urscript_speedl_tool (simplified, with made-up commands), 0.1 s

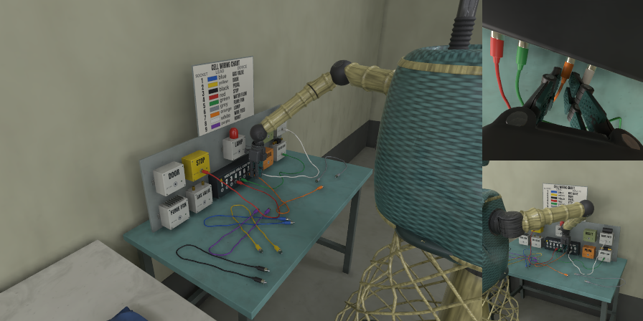R 53 713 1462, -7 100 5, 58 0 81, 17. Base. Camera 775, -1 40 92, 100 3 0

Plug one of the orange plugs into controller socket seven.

speedl(in_tool([0.000, 0.000, 0.000, 0.00, 0.00, 0.00]), a=5)
rq_move(190)
set_base([0.000, 0.000, 0.00])
